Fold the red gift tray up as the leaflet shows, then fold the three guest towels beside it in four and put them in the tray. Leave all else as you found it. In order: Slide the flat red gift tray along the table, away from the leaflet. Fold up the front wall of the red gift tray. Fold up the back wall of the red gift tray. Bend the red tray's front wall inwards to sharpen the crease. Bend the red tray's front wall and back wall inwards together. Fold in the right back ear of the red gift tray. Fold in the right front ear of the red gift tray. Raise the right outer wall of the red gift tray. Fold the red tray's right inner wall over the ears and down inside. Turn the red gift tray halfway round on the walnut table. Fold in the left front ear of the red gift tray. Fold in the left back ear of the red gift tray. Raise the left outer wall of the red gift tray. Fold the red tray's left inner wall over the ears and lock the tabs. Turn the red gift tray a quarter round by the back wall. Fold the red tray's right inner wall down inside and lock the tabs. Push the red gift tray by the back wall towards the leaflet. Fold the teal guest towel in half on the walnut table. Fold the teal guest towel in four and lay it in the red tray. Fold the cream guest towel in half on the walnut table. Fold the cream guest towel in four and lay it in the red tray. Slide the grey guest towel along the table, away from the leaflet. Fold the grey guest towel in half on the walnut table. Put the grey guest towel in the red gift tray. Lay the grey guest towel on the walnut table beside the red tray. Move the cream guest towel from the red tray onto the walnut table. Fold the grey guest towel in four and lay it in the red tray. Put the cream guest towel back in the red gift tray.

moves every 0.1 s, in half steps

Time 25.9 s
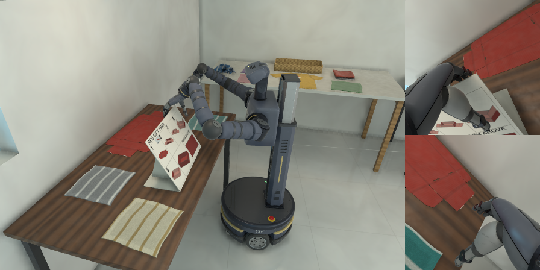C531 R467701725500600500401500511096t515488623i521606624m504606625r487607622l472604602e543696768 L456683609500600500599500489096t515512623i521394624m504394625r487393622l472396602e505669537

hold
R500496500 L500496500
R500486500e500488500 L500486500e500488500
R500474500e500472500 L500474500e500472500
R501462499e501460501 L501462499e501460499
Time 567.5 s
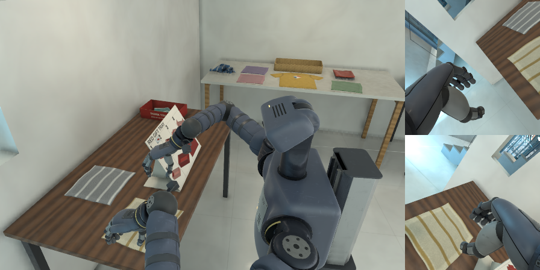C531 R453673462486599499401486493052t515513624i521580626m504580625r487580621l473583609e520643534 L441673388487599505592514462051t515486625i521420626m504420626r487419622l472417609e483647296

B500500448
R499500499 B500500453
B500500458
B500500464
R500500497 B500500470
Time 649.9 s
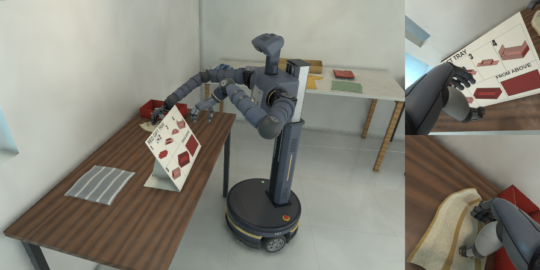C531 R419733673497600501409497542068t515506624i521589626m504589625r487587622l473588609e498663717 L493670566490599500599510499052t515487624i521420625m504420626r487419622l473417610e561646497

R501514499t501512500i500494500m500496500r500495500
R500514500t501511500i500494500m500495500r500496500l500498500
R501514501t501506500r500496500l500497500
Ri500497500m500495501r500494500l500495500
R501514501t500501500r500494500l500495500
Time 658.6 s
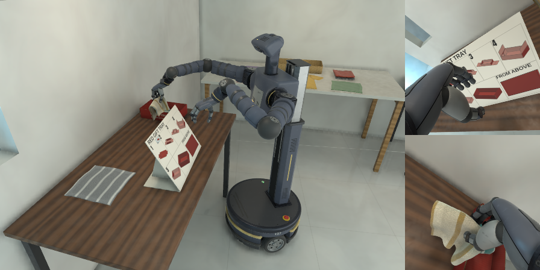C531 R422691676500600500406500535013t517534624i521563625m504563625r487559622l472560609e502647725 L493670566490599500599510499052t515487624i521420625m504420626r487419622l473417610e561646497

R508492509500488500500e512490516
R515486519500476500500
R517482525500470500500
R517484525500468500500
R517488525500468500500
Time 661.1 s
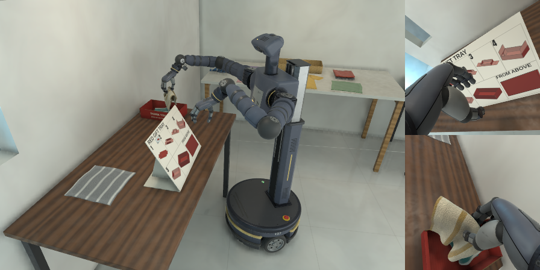C531 R437684702500600500414500449012t519535623i520562625m504562625r487558622l472560609e527650751 L493670566490599500599510499052t515487624i521420625m504420626r487419622l473417610e561646497

hold
hold
hold
hold
hold
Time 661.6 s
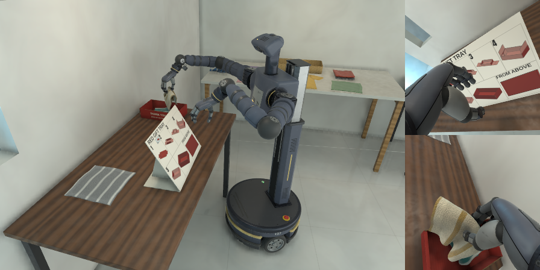C531 R437684702500600500414500449012t519535623i520562625m504562625r487558622l472560609e527650751 L493670566490599500599510499052t515487624i521420625m504420626r487419622l473417610e561646497

hold
hold
hold
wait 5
R506496500505510490500
R510494502508520479500
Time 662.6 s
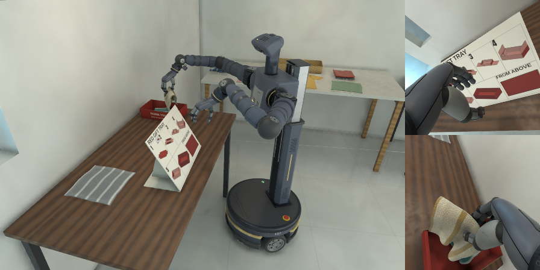C531 R438684702503600501413503451012t519535623i520562625m504562625r487558622l472560609e526650750 L493670566490599500599510499052t515487624i521420625m504420626r487419622l473417610e561646497

R511492500509524475500
R511494500508524473500
R513494502510524472500
R514494503511524474500i500495499
R514496501509524475500
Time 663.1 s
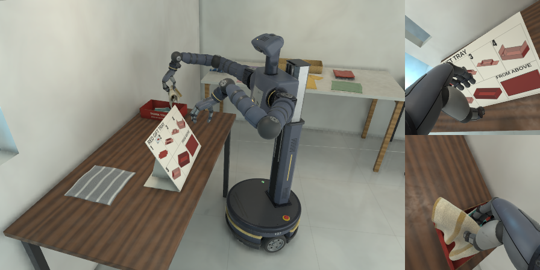C531 R442682703527596506408528473012t517535624i520562625m504562625r487558622l472560609e519646744 L493670566490599500599510499052t515487624i521420625m504420626r487419622l473417610e561646497

R514498501508524473500
R514498503507524475500
R514498506505524473500
R515498505501524472500l500499500
R515500505498524472500
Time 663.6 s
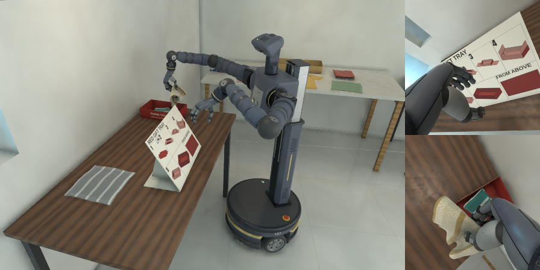C531 R447681703551586502414551495012t516535624i520561625m504562625r487558622l472560609e513644739 L493670566490599500599510499052t515487624i521420625m504420626r487419622l473417610e561646497

R517500506497524473500e485488484
R517500506498524474500e486492485
R518500508500524473500e486500485
R518502508498524472500e491502487
R518502508497524473500
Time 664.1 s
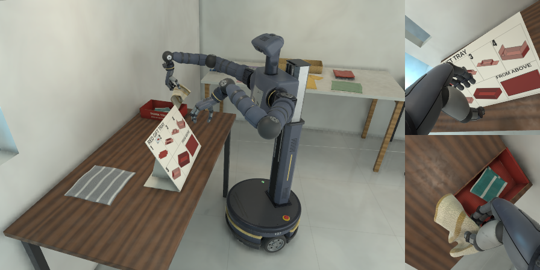C531 R452681704569571486430571512012t516535623i520561625m504562625r487558622l472559609e510643735 L493670566490599500599510499052t515487624i521420625m504420626r487419622l473417610e561646497

R517502509498522474500r500499500
R511502506499514484500
R504500502
hold
R501498499500500500500
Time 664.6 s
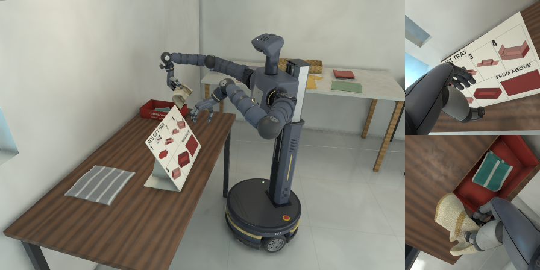C531 R455681705575562478441579518012t516535623i520561625m504562625r487558622l472559609e509643734 L493670566490599500599510499052t515487624i521420625m504420626r487419622l473417610e561646497

hold
hold
hold
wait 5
R478500479503500506500
R458498457505500514500
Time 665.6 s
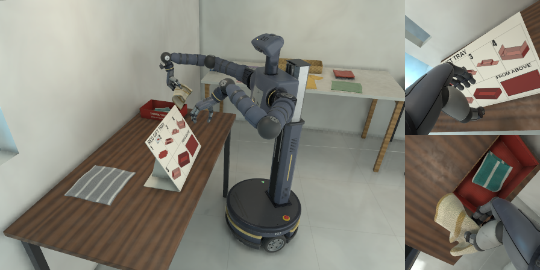C531 R453681704574563478440577518012t516535623i520561625m504562625r487558622l472559609e508643733 L493670566490599500599510499052t515487624i521420625m504420626r487419622l473417610e561646497

R450498446505500517500
R450498449506500519500
R452500454506500519500
R455500457505500520500
R458500460504500519500
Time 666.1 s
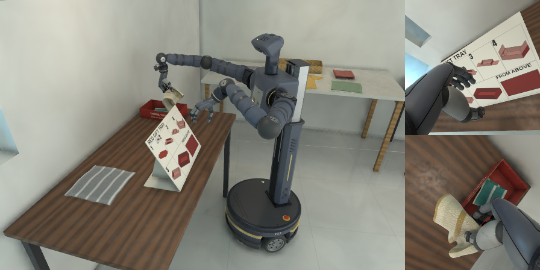C531 R439681691563576482427565522011t516536623i521562625m504562625r487558622l472559609e501642723 L493670566490599500599510499052t515487624i521420625m504420626r487419622l473417610e561646497

R459500465505500517500e487488471
R460502469505502517500
R460504472505502517500
R460512474505500517500
R457518477505500517500
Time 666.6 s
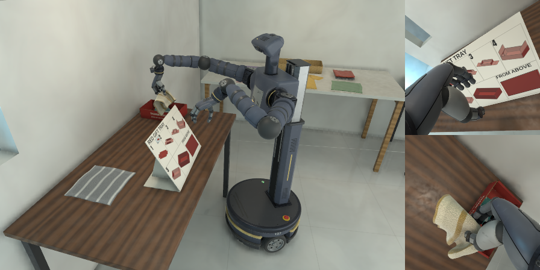C531 R428683683550585485418552525011t516536623i521562625m504562625r487558622l472559609e497640715 L493670566490599500599510499052t515487624i521420625m504420626r487419622l473417610e561646497

R458524479505500514500t500508498
R458530479505500514500
R460536480505500517500
R462538483505500517500
R469540485504500516500
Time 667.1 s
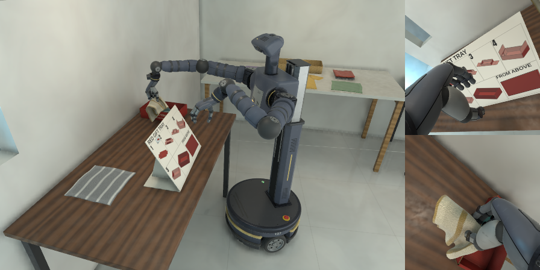C531 R416692677538592489412539527010t516537623i521562625m504562625r487558622l472559609e494644708 L493670566490599500599510499052t515487624i521420625m504420626r487419622l473417610e561646497

R476540486504500516500
R483538488505500514500
R492536491504500513500
R497534494503500509500e505506512
R502532496
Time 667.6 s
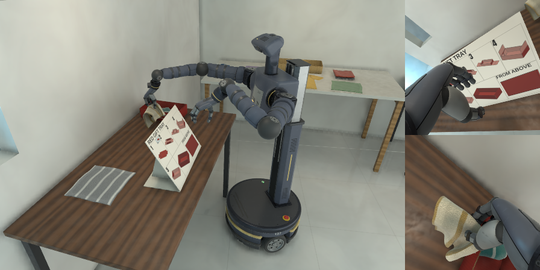C531 R412702675527596493408528528010t516537623i521562625m504562625r487558622l472559609e494648709 L493670566490599500599510499052t515487624i521420625m504420626r487419622l473417610e561646497

R503530494i500494499
R506534495
R507530496i500494498
R510528496t500508498i500494498m500496499r500498499l500499500
R510526496
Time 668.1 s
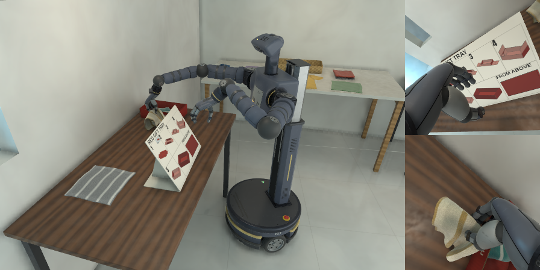C531 R414711673527596493408528528010t516537623i521562625m504562625r487558622l472559609e494651710 L493670566490599500599510499052t515487624i521420625m504420626r487419622l473417610e561646497

R512524495
R514522495
R517520495i500493498
R520518495
R521518494
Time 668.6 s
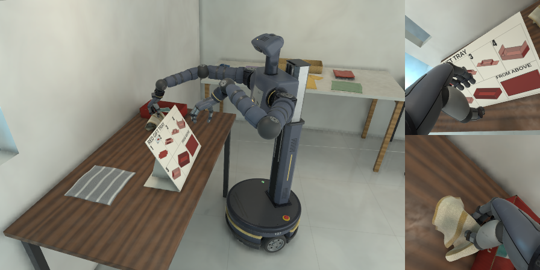C531 R418716672527596493408528528010t516537623i521562625m504562626r487557622l472558609e495654713 L493670566490599500599510499052t515487624i521420625m504420626r487419622l473417610e561646497

R521516494
R523516495
R523516495
R523516495
R521514494500500503500
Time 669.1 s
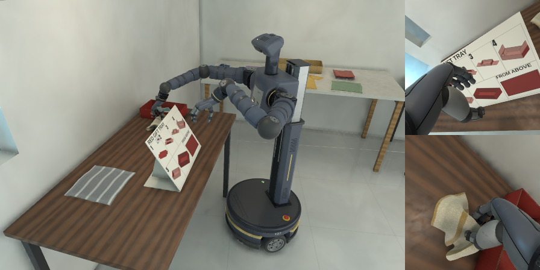C531 R424721670527596493408528528010t516537623i521562625m504562626r487557622l472558609e497655717 L493670566490599500599510499052t515487624i521420625m504420626r487419622l473417610e561646497

R523512492
R523510492e504494510
R523510492501500501500
R524510491
R526512492500500503500
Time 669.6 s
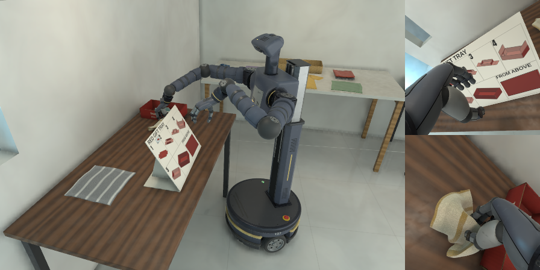C531 R430724668525597493407526528010t516537623i521562625m504562626r487557622l472558609e499655720 L493670566490599500599510499052t515487624i521420625m504420626r487419622l473417610e561646497

R526510492
R526508492
R517504495501500501500
hold
hold
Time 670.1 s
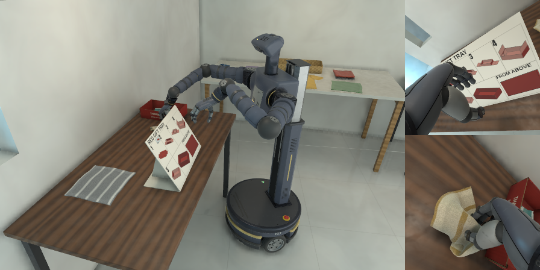C531 R435726667523597493407524528010t516537623i521562625m504562626r487557622l472558609e500655722 L493670566490599500599510499052t515487624i521420625m504420626r487419622l473417610e561646497

hold
hold
hold
R501480499499500496500
R504464499496500490500
R504458499496500490500
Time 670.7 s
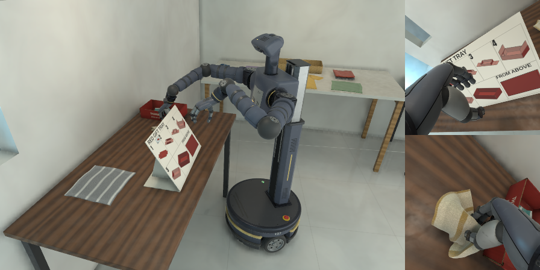C531 R435722667526596492408528528010t516537623i521562625m504562626r487557622l472558609e500654722 L493670566490599500599510499052t515487624i521420625m504420626r487419622l473417610e561646497

R503464500498500489500
R500472500498500489500
R497482500496500487500t500509497m500496498
R493490501496500487500r500498500
R487494504496500487500l500499500
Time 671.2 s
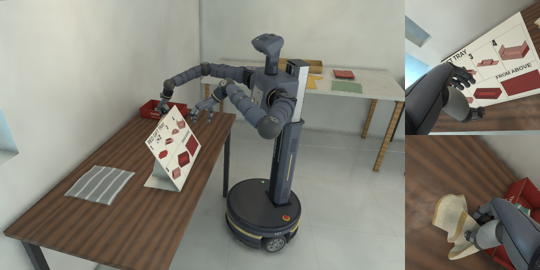C531 R435716667537592489412538527010t516537624i521561625m504561625r487557621l472558609e499652720 L493670566490599500599510499052t515487624i521420625m504420626r487419622l473417610e561646497

R484498504497500491500
R483500505
R484506506
R484512506501500504500
R486518505501500507500
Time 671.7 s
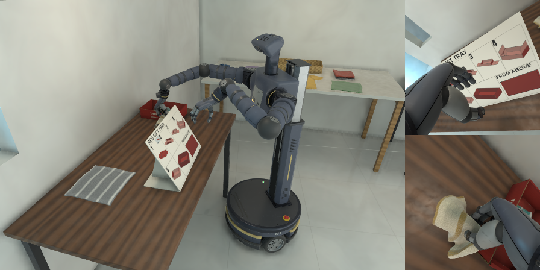C531 R431717668540591489413541527010t516537624i521561625m504561625r487556622l472557609e497653717 L493670566490599500599510499052t515487624i521420625m504420626r487419622l473417610e561646497

R484522504503500509500
R486524505503500509500
R487522504501500507500e496502496
R487520504501500507500
R487518504503500509500
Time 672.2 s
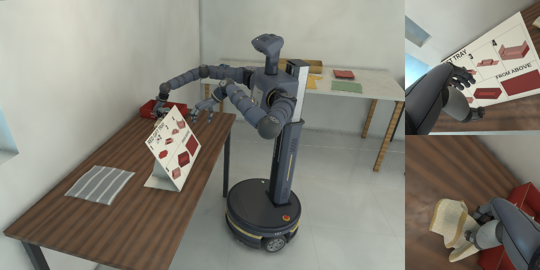C531 R426722669533594490410535527009t516537624i521561625m504561625r487556622l472557609e497655716 L493670566490599500599510499052t515487624i521420625m504420626r487419622l473417610e561646497

R490518504504500513500
R490516504505500517500
R490516504505500517500
R491516503505500517500
R491516503505500517500
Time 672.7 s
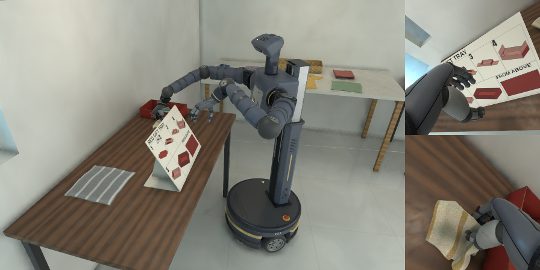C531 R423727670520598494406521528009t516538623i521562625m503561625r487556622l472557609e497657717 L493670566490599500599510499052t515487624i521420625m504420626r487419622l473417610e561646497

R494514503505500514500
R497510503504500510500
R499506501
hold
hold
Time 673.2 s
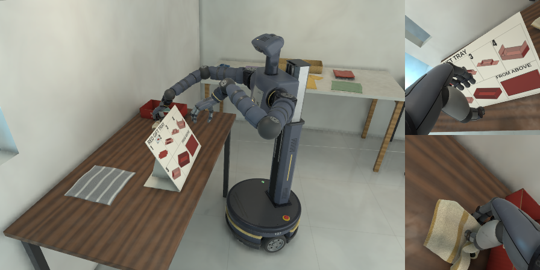C531 R422729671513599496405513529009t516538623i521562626m503561625r487556622l472557609e498657718 L493670566490599500599510499052t515487624i521420625m504420626r487419622l473417610e561646497

hold
R500492500500500503500
R500480503503500506500
R500472503503500509500
R500470503503500509500
R500466503501500507500
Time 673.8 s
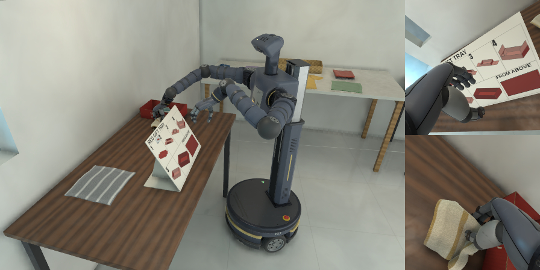C531 R422724671508600498405508529009t516538623i521562626m503561625r487556622l472557609e499655720 L493670566490599500599510499052t515487624i521420625m504420626r487419622l473417610e561646497

R500464503501500507500
R503462503504494507500e508480514
R503458506504488507500e512478519
R501452507501484507500e515476522
R504452507500482506500
